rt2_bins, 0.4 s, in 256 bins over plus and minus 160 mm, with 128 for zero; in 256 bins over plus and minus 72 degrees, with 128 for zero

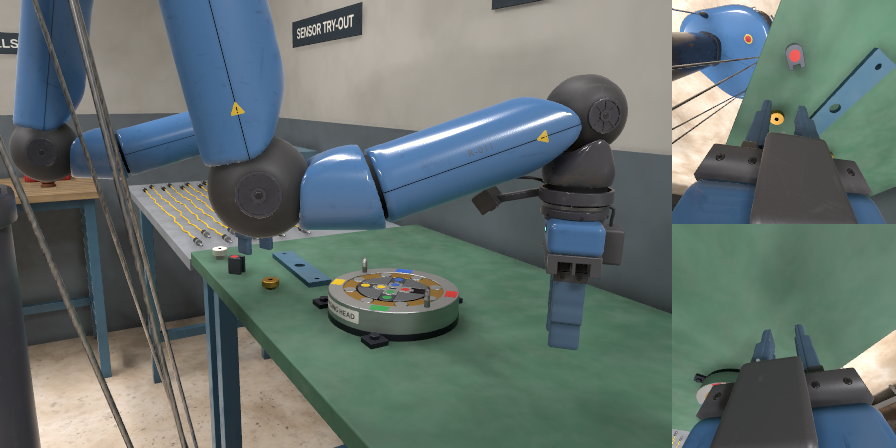R 413 -389 947, 0 0 -100, -78 -63 0, 31. L 312 162 928, 0 -1 -100, 98 21 0, 36. Base. Camera -86 -719 1188, 53 82 -23, 84 -54 0

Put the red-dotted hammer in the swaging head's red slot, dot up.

0 128 128 128 128 128 128 170 116 174 125 129 128 169 158 128 128 128
